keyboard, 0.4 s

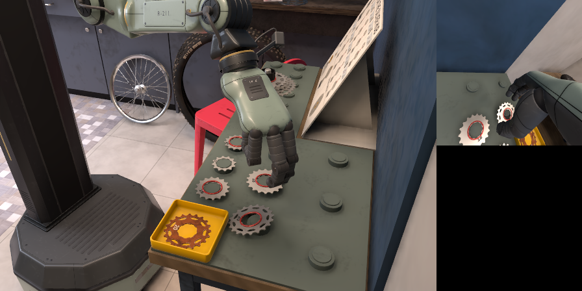R 72 426 554, 0 100 -1, 38 -1 -92, 66, tips 19 14 149, 31 99 150, 8 99 150, -14 48 79. Camera 530, -1 57 82, 100 3 0

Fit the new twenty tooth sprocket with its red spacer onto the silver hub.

> a12 f15 s19 k1 e12 l6 z4
